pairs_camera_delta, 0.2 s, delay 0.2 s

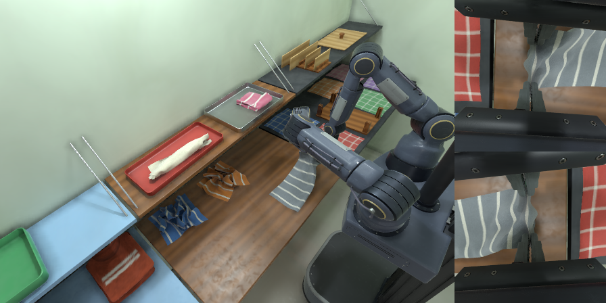R 458 38 1259, -2 64 77, 68 -55 48, 4. L 396 0 1306, 23 78 58, -68 55 -48, 2. Base. Camera 1013, -10 -72 -69

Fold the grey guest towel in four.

R: position x=+13 y=+7 z=+35 rotation rx=-2.2 ry=-1.3 rz=+1.7 grip=-1 | L: position x=+13 y=+7 z=+36 rotation rx=-1.7 ry=-0.4 rz=+2.4 grip=-1 | base forward=+0 left=+0 turn_left=+0.0
